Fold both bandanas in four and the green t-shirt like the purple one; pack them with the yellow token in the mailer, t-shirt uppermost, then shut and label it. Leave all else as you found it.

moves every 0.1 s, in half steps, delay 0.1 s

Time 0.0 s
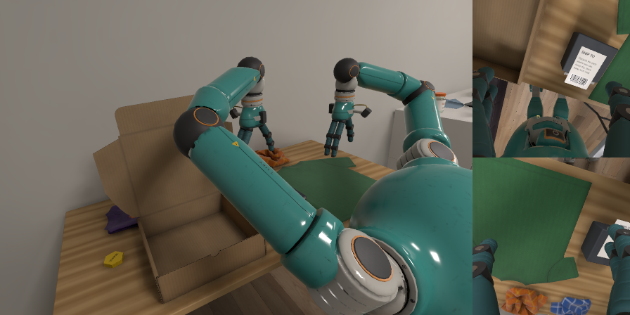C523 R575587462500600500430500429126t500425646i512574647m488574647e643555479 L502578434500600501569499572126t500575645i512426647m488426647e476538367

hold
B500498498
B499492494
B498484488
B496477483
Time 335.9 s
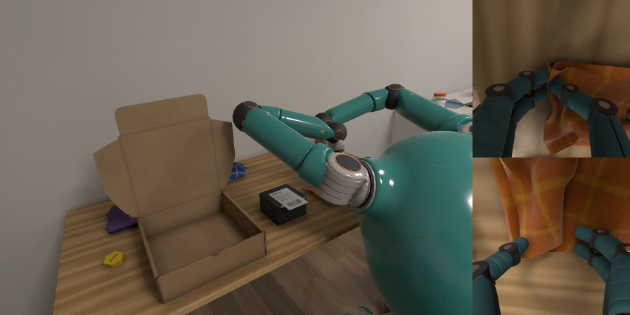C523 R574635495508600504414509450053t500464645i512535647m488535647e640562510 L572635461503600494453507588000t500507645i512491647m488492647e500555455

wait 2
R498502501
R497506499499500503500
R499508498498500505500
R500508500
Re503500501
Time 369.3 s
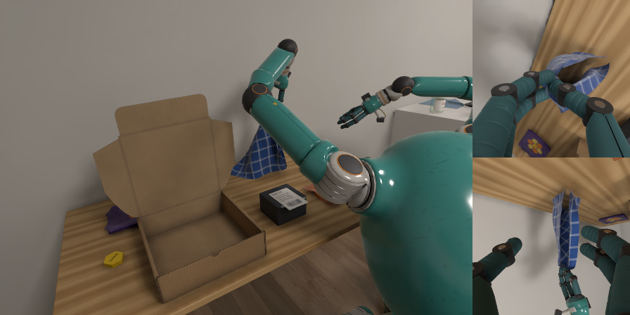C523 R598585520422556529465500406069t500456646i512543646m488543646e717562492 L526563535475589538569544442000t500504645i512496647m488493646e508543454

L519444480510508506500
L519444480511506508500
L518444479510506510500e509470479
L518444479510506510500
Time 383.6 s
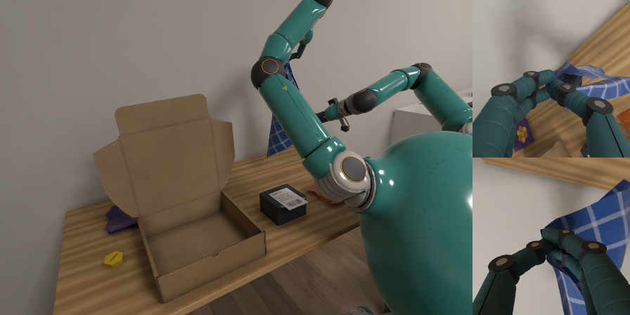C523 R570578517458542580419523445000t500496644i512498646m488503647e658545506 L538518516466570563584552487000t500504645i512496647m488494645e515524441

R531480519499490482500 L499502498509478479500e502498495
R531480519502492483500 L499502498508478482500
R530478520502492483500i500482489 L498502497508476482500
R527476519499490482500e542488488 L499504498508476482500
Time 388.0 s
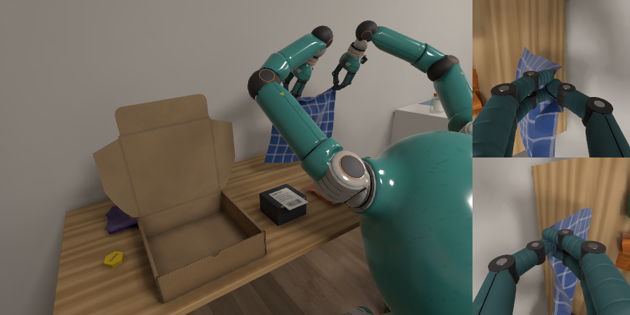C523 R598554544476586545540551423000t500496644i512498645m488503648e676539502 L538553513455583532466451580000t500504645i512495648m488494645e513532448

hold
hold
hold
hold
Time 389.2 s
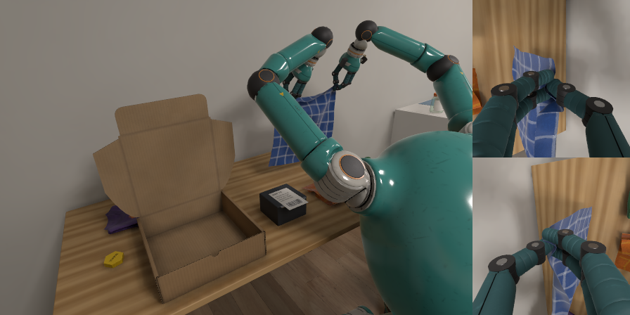C523 R598554544476586545540550423000t500496644i512498645m488503648e676539502 L538553513455583532466450580000t500504645i512495648m488494645e513532448

hold
hold
hold
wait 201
R498498505499500498500 L497502504
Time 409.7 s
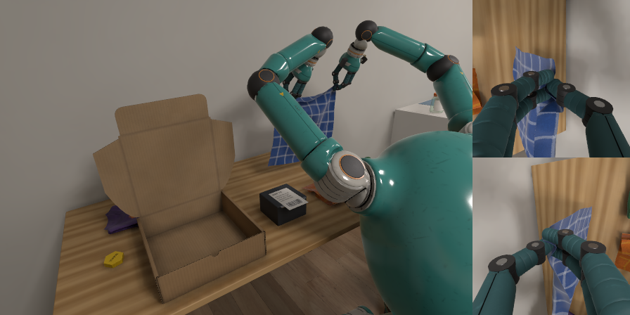C523 R598554544476586545540550423000t500496644i512498645m488503648e676539502 L538553513455583532466450580000t500504645i512495648m488494645e513532448

R496498509 L496504509
R491498517499498498500 L491506517497498499500
R490500524499498498500 L488508523
R489500529497500499500 L486510528497500499500
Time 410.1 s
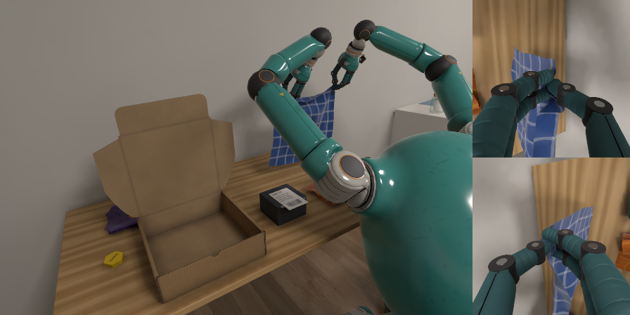C523 R598554546477587544541549423000t500496644i512498645m488503648e673539502 L537554514455583532465451580000t500504645i512495648m488494645e513533449

R487500530497500499500 L484512529498500497500
R485498531499500498500 L484512529
R485498531498500497500 L483512528497498499500
R486500528 L486512528497498499500
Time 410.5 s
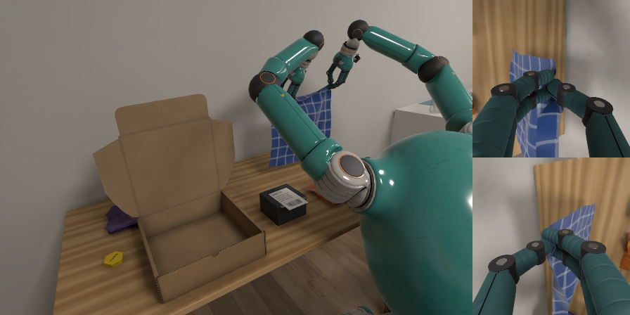C523 R595554553478588542541548422000t500496644i512498645m488503648e667540503 L534556521456585530464453581000t500504645i512495648m488494645e514535452

R487500530497498499500 L486514528496500497500
R485502531496498497500 L484514529496500497500
R484502529496500497500 L483514528
R486502528 L485514527497500499500
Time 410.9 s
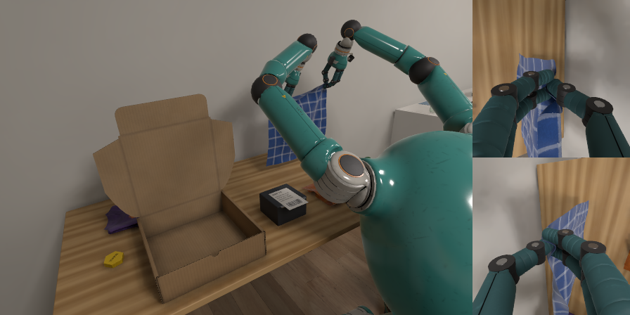C523 R592554559479590539543544421000t500496644i512498645m488503648e659540503 L531559527457586527463456582000t500504645i512495648m488494645e515537455

R490502526499500498500 L489512525496500497500
R492502518 L492508518
R492502511499500498500 L494506510
R496500505
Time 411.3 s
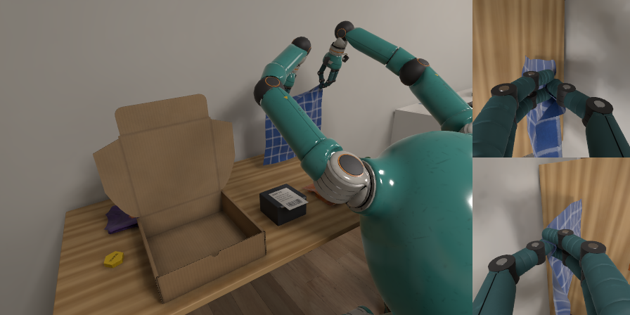C523 R590555564480590538543543420000t500496644i512498645m488503648e651540503 L528562532458587525462458583000t500504645i512495648m488494645e517539458

L498500501
hold
hold
hold
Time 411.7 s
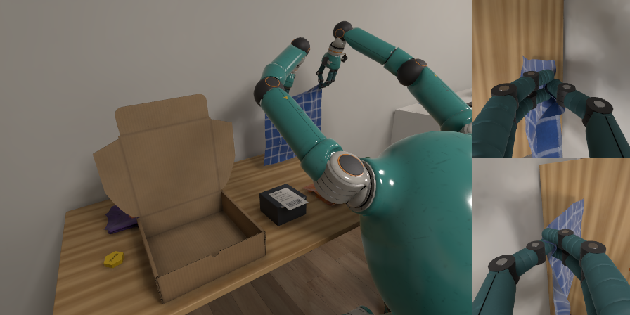C523 R589555565481591538543542420000t500496644i512498645m488503648e650540503 L527562532458587525463458583000t500504645i512495648m488494645e517539458

hold
hold
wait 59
R500502500 L502502499
R502504499497500499500 L502506499499498498500
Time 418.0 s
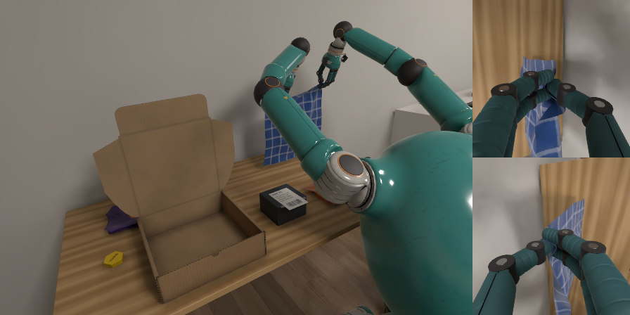C523 R589555565481591538543542420000t500496644i512498645m488503648e650540503 L527562532458587525463458583000t500504645i512495648m488494645e517539458

R503508498 L502510499497498499500
R503514496497500499500 L501514497497500499500
R504520495497500499500e516502505 L503518494496500497500
R508522493495500498500 L504522491495500496500
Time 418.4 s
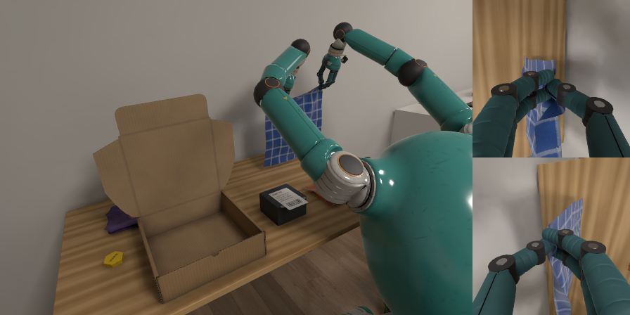C523 R590557565481591536543541419000t500496644i512498645m488503647e651541503 L528564532458588524462459583000t500504645i512495648m488494645e517540458

R510524490494500497500 L506526490494498497500
R510528485491498496500 L508528486491498496500
R512528484490498494500 L511528483491498496500
R513528482490500494500 L512528480490498494500e491506496
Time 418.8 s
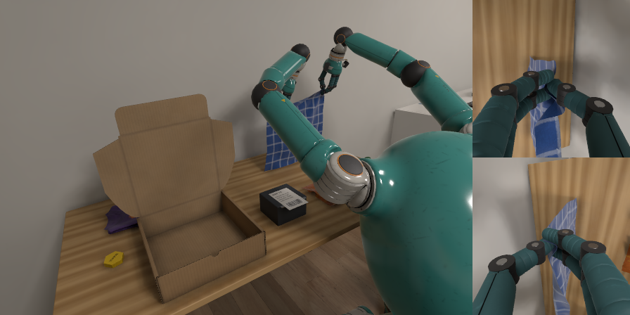C523 R591562562483593532544536418000t500496644i512498645m488503647e655543505 L529570529461590519460464584000t500504645i512495648m488494645e515542459

R512528480491500496500 L511528478492500493500e491496491
R513528482493500495500 L511526478493500495500e491492489
R513526479493500495500 L511526478493498495500e493496492
R512528477491500496500 L511528478493498495500
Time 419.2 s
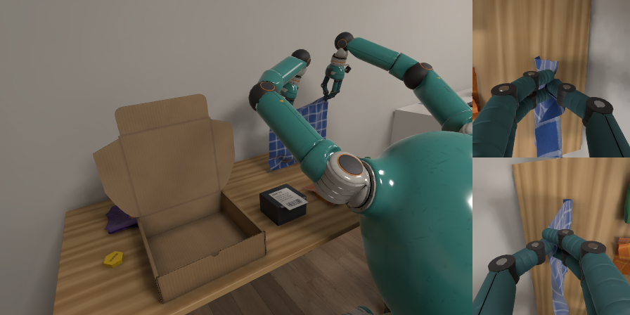C523 R594568558486595526545530416000t500496644i512498645m488503647e658545506 L532576525464592514459471586000t500504645i512495648m488494645e513542457

R512528480491500496500 L511526478491498496500
R512526480493500495500 L511526478491498496500
R513526479493500495500 L512528480493498495500
R512526477491498496500 L511526478494500497500
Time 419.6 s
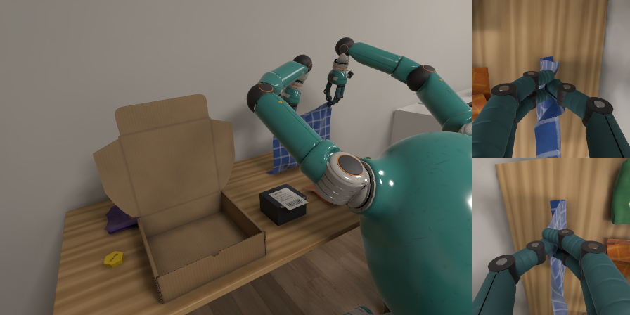C523 R597574553489597521545523414000t500496644i512498645m488503647e662547508 L534581520467594508457477587000t500504645i512495648m488494645e511543457

R512528480493498495500 L512526477494500497500
R512528480494500497500e520504503 L512528480494498497500
R512528480494500497500 L512528480494498497500e495498496
R512528480494500497500 L511528478494500497500e497490490
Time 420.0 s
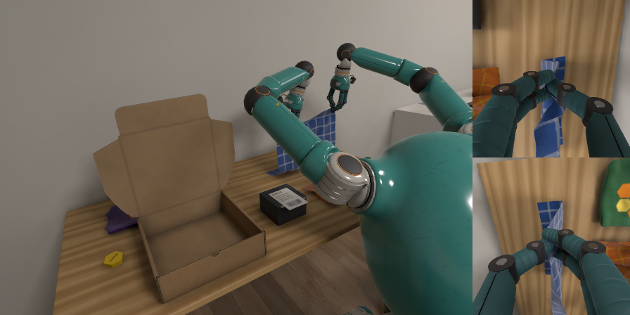C523 R599580548491598515546518413000t500496644i512498645m488503647e667549509 L537587515469595503455482588000t500504645i512495648m488494645e509545457

R512528480494500497500 L511528478494500497500
R512526480494500497500 L512528480494498497500
R512528480494500497500 L512528480495498496500
R512530480494500497500 L510528481495500496500
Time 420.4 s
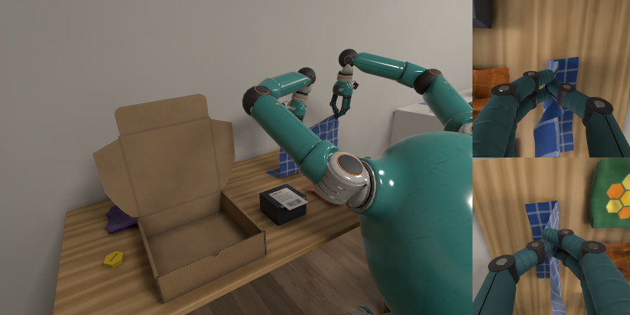C523 R602586544494599511547513412000t500496644i512498645m488503647e670551509 L539594511471596499455487588000t500504645i512495648m488494645e508545455

R510528481494500497500 L509528479494500497500
R510528481 L511528478494498497500
R510528481495500496500 L510528481494498497500
R511526483494500497500 L511526483
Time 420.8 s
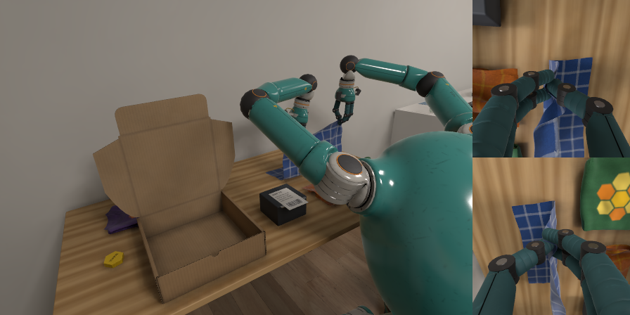C523 R604592539496600507547509412000t500496644i512498645m488503647e674554510 L542600506473596495454492588000t500504645i512495647m488494645e506547455

R509524483 L509524483496500497500
R508522486496498497500 L507520484496500497500
R507518487496498497500 L507518487496500497500
R506514490496500497500 L504514491496498497500
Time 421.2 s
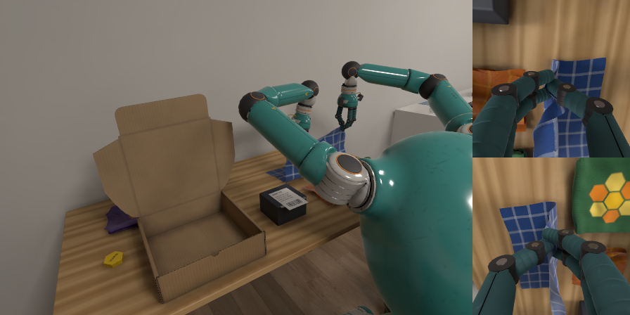C523 R606597536497600504547505412000t500496644i512498645m488503647e676556511 L544605502475596492454495588000t500504645i512495647m488494645e505549456

R504508495 L503510494
R503504496
R501502497e503492496
Re501494497 L500500500
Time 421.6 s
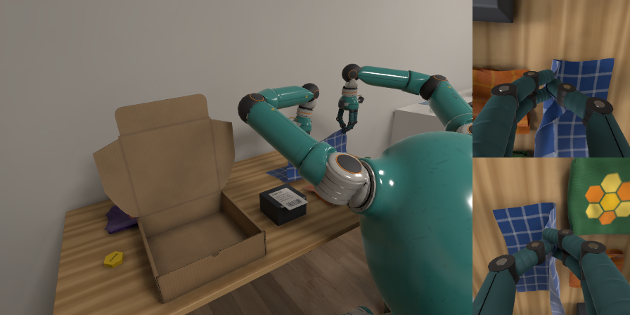C523 R607599534498600503547503412000t500496644i512498645m488503647e677557511 L544607501476597490453497588000t500504645i512495647m488494645e504550456

hold
hold
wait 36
R499500503 L499500503
R497502506 L497500504
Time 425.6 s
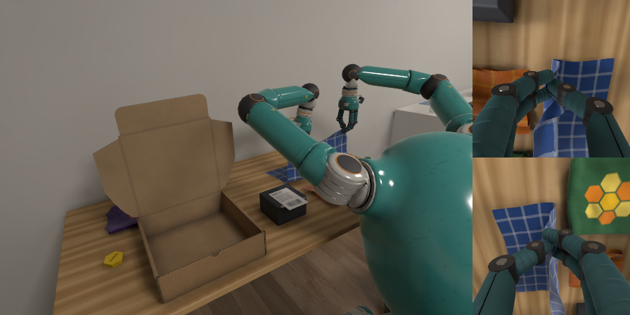C523 R607599534498600503547503412000t500496644i512498645m488503647e677557510 L545607501476597491453497588000t500504645i512495648m488494645e504550456

R494502510497500499500 L497502506497500499500
R493504513 L496504509495500498500
R492506518 L493504513495500498500
R488508523498500497500 L491504517494500497500
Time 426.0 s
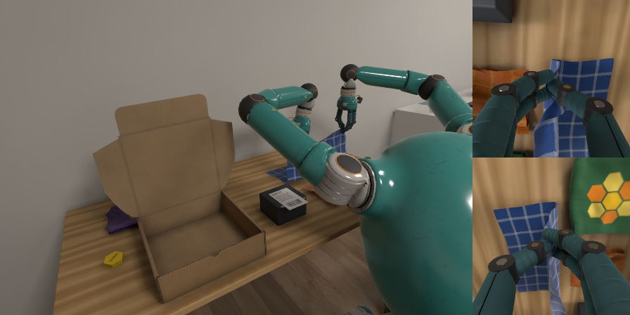C523 R606600536498600502547502412000t500496644i512498645m488503647e676557511 L544607502477597489453499588000t500504645i512495647m488494645e505551457

R485508527496500497500 L487506518493500495500
R483510528496500497500 L488510520493500495500
R484512529496500497500 L489510522494500497500
R484514529496500497500 L489510522492498498500
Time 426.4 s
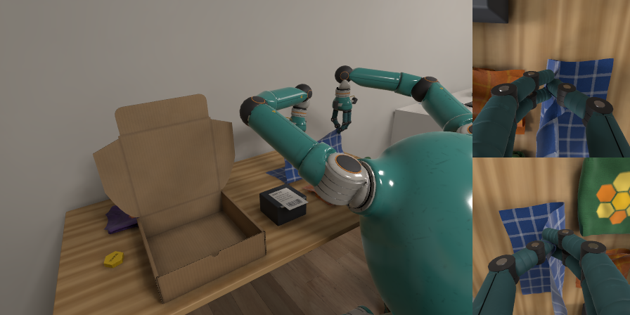C523 R603602541500600499547499412000t500496644i512498645m488503647e670559512 L542609506480597484453505588000t500504645i512495647m488494645e506553459

R484516529 L487510521491498496500
R484516529499498498500 L488512520493500495500
R485518527 L488514520494500497500
R485520527499500498500e469508501 L488516520495498498500
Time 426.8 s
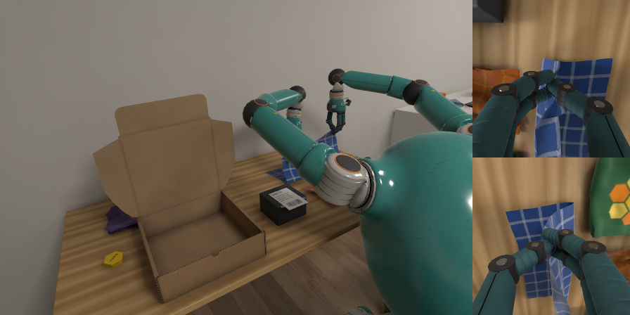C523 R600605548501600497547497412000t500496644i512498645m488503647e663561513 L539611510483596478453512587000t500504645i512495647m488494645e508556462

R485522527e470508500 L489516522494498497500
R484522525500500500500e469508501 L489518522494500497500
R486526524 L488520520494500497500
R488526523500500500500 L489520517494500497500
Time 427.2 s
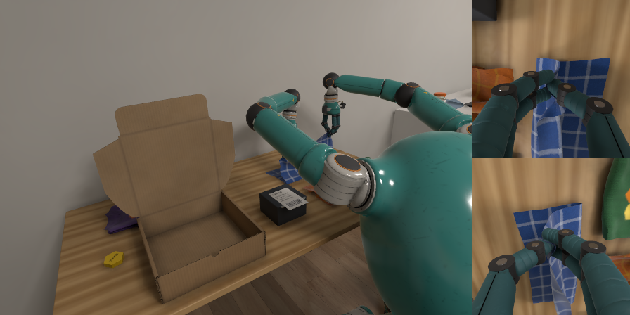C523 R597610553502600496547495412000t500496644i512498645m488503647e656563514 L537615515485595473452517586000t500504645i512495647m488494645e511559465

R489526522 L491520517494498497500
R487526521 L491522517495498498500
R488528520500500500500 L491522517496500497500
R489530517 L492524514496500497500
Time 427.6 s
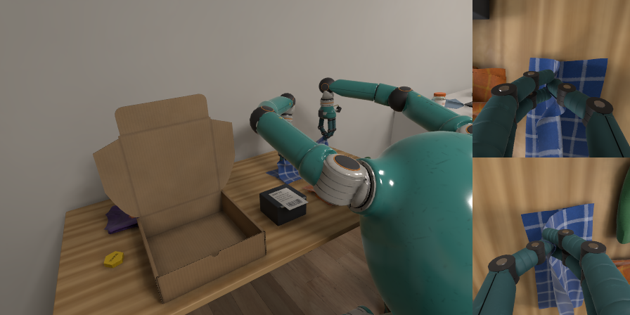C523 R594615558502600496547495412000t500496644i512498645m488503647e650567514 L535619519487594468452522585000t500504645i512495647m488494645e514563469

R489532517 L492524514495500498500
R489532517 L493524513495500498500
R492532514 L492526511496498497500
R492532511 L494526510496498497500
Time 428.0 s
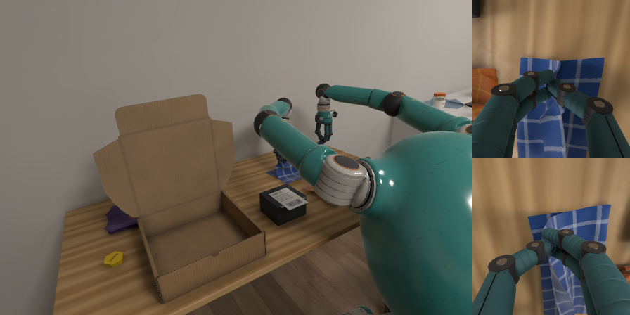C523 R592622562502600495547495412000t500496644i512498645m488503647e645571514 L533624522489593465452526584000t500504645i512495647m488494645e517568471

R494534510 L496526509496500497500
R494534510 L497526506
R495530507 L497524506497500499500
R496526505 L496520505
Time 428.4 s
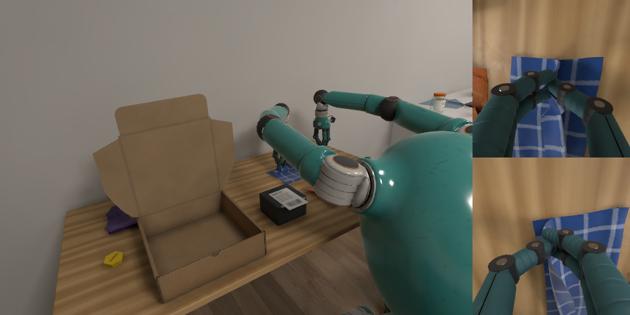C523 R591629564502600495547495412000t500496644i512498645m488503647e641575513 L532630523491592462452529583000t500504645i512495647m488494645e519572473

R499524503 L499518503
R499518503 L499514503
R499510503 L499508503
R498506501 L500504500
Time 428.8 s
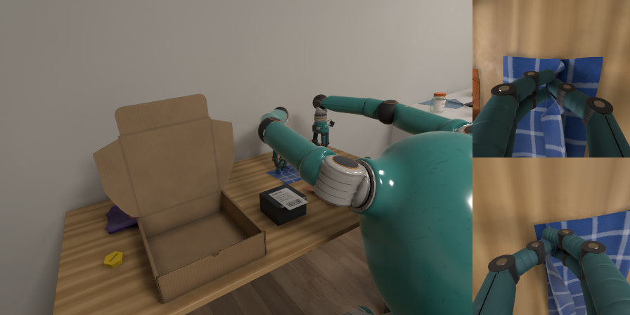C523 R590634565502600496547495412000t500496644i512498645m488503647e640578514 L531634524491592461452530583000t500504645i512495647m488494645e520574474

R500504500 L500502500
hold
hold
hold
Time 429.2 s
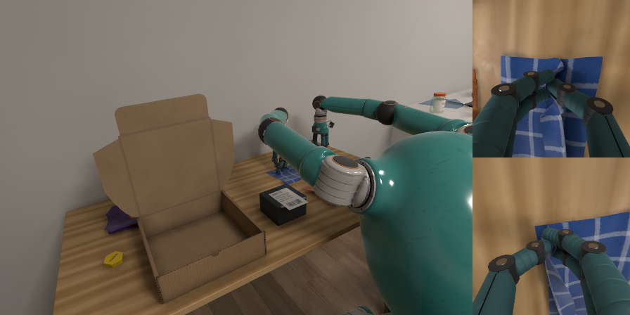C523 R590635565502600496547495412000t500496644i512498645m488503647e640579514 L531634524491592462452530583000t500504645i512495647m488494645e520575474

hold
R500496500 L500498500499500498500
R502492499497500499500 L502494499
R501486497 L501490497497500499500
R503480496497500499500 L501486497497498499500
R503472494496500497500 L502480495497498499500
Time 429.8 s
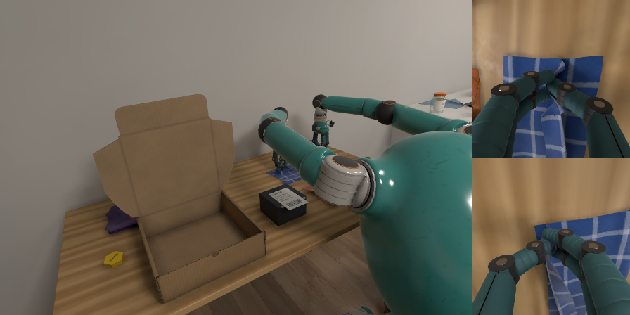C523 R590634565502600495547494412000t500496644i512498645m488503647e639578513 L532633524492592461452531582000t500504645i512495647m488494645e520574474

R505468493 L505476493496500497500
R506464490496498497500 L506474490496500497500
R509464488495500496500e497490499 L506474490495498498500e507472496
R509462483493500495500e500474496 L507474487494498497500e507470496
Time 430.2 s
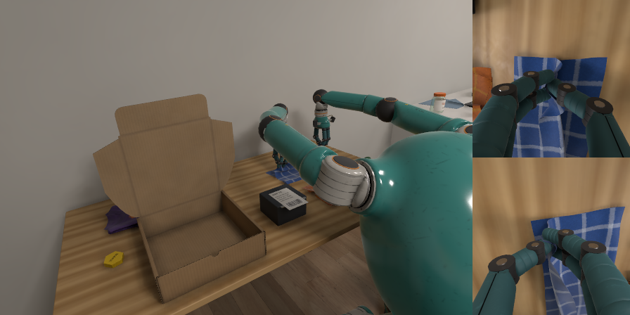C523 R591627564504600492547492412000t500496644i512498645m488503647e639575513 L533628522493591459452534581000t500504645i512495647m488494645e520572474

R513464482493500495500 L508472486495498496500e501472493
R514462481494500497500 L508474482495498496500e496474493
R514468476491500496500 L510478481493500495500
R515470478491500496500 L512480480493500495500
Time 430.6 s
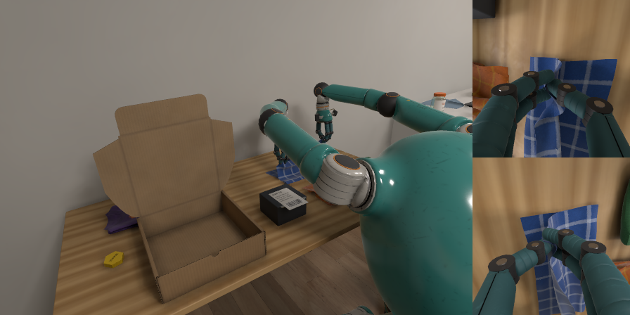C523 R594619560506599488546486412000t500496644i512498645m488503647e640570512 L534622519496589455452538579000t500504645i512495647m488494645e520566473

R514472476491500496500 L512482480495498496500e491480489
R517472472490500494500 L511482478495498496500e495472487
R517472470489500492500 L512482477e491478489
R519474469487498493500 L513484474495500496500e486484487
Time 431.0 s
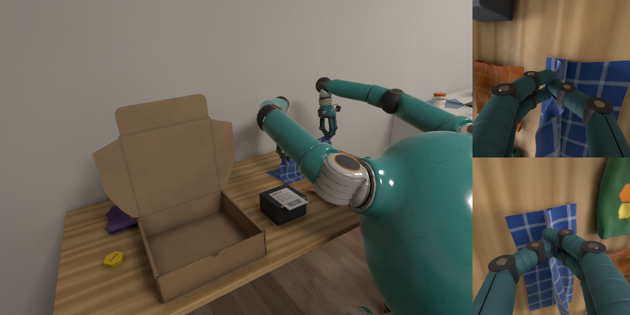C523 R597613554510598481546479414000t500496645i512498645m488503647e643567512 L537618515500588452453542577000t500504645i512495647m488494645e519562471

R519478469487498493500 L512486473495500496500e484488488
R521486468486500492500e515486498 L513492474495498496500
R520490466486500492500e517482497 L513494474495498496500
R520492466487500493500e522482499 L515496473
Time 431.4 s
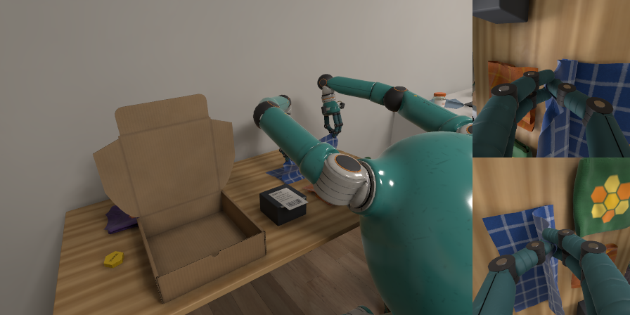C523 R601608547515595472545469416000t500496645i512498645m488503647e646565513 L540616509502586449454546576000t500504645i512495647m488494645e516559468

R520500466487500493500e522484499 L514500472497500499500
R520500466487500493500e522486499 L514500472496500497500
R520502466487500493500e521490500 L512502473
R518504467490500494500e523492501 L511502475498498497500
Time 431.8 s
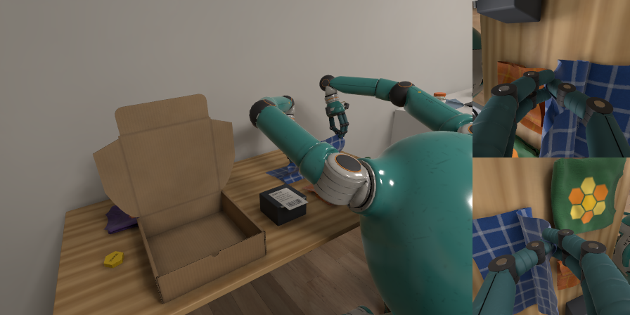C523 R605607539519591464543459420000t500496645i512498645m488503647e651561512 L543615503504585448454548575000t500504645i512496647m488494645e513557466

R517504470490500494500e521494500 L512502477
R515504473491500496500 L512500480
R512504480493500495500 L509500483
R508504486 L504500491499500498500
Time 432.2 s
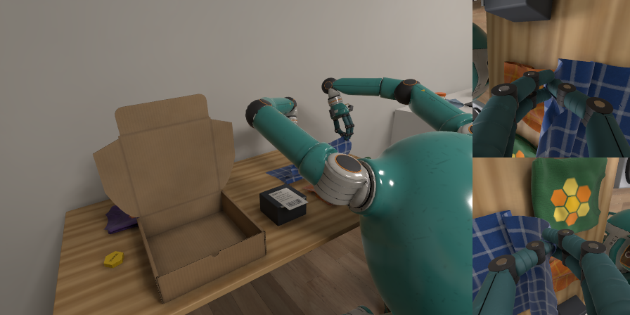C523 R609608532522588458541452423000t500496645i512498645m488503647e656559513 L546615498506585447455549574000t500504645i512496647m488494645e510556463

R505502493497500499500 L502502495
hold
R500500500
hold
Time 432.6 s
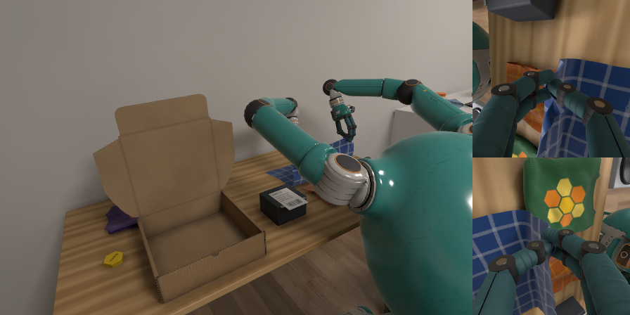C523 R610608530523586456541450424000t500496645i512498645m488503647e657560513 L546616497506584447455550574000t500504645i512496647m488494645e509556463

hold
hold
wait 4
R499500503 L498500501
R498502505 L497500504498500501500
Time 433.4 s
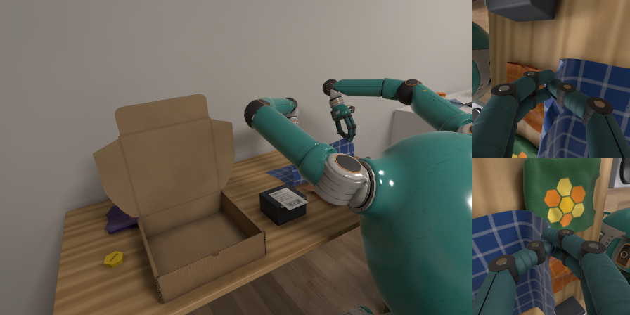C523 R610608530523586456541450424000t500496645i512498645m488503647e657560513 L546616497506584447455550574000t500504645i512496647m488494645e509556463

R494502510 L495500507497500499500
R491502517e479498496 L493502513
R487504521503500501500e474494494 L491502517496498497500
R486506524e469498494 L489504517495498498500
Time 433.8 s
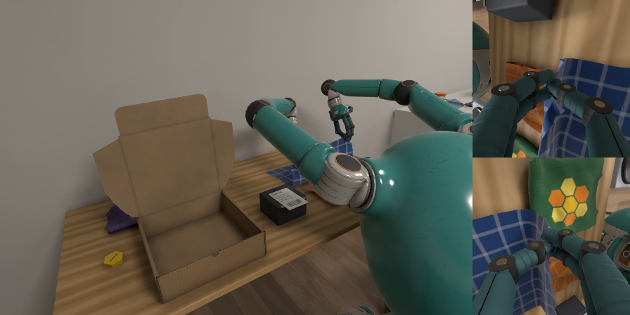C523 R609609533523587456540450423000t500496645i512498645m488503647e654560513 L545616499507584446455551573000t500504645i512496647m488494645e510557464

R485510527503498501500e465506494 L488508520495500498500
R484510529504498503500e463508495 L488506523495500498500
R484512529506500503500 L488508523
R484514529506500503500 L488508520497500499500
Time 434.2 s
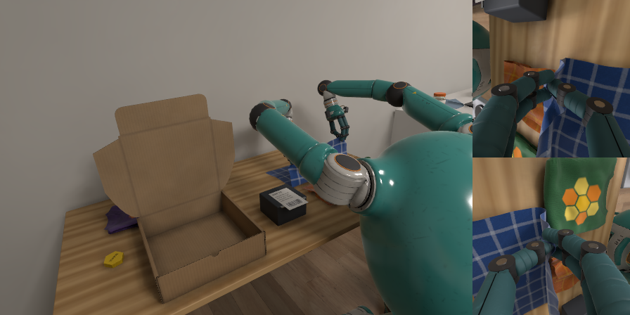C523 R605611539522588458542452422000t500496645i512498645m488503647e647561512 L543617503508581442455555571000t500504645i512496647m488494645e513560467

R485516527506500503500 L488510520496500497500
R485518527506500503500 L488514520
R485520527508500502500 L488516520497500499500
R486522524508500502500 L489516517
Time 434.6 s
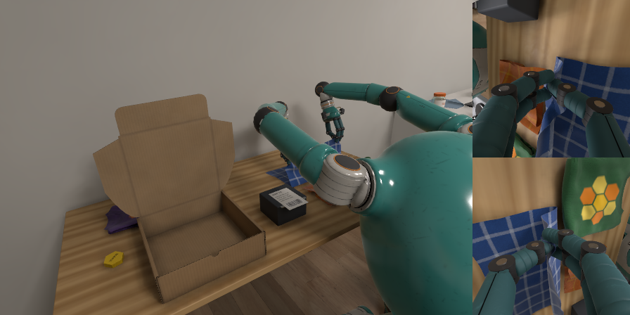C523 R602614545520590462542457420000t500496645i512498645m488503647e640565511 L540619508510580440456557569000t500504645i512496647m488494645e516564470

R488524523506498503500 L491518517497500499500
R487524521507498505500 L491518517
R487526521509500504500 L490520515e520512512
R488526520509500504500 L492520514e521506509
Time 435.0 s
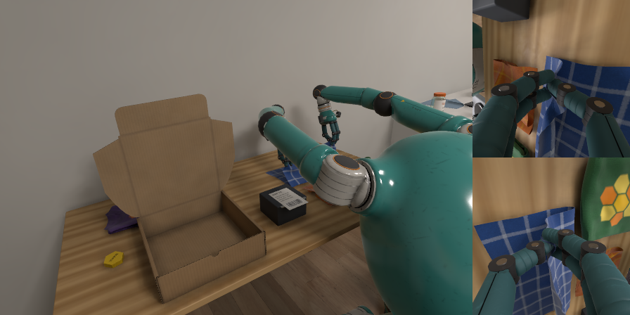C523 R599619550518593467544463418000t500496645i512498645m488503647e635569510 L538623511510579439456558568000t500504645i512496647m488494645e520569473

R489530517506500503500 L493520513
R489528517507500505500 L493520513
R490532515507500505500 L492526511
R493530513506500503500 L493526508
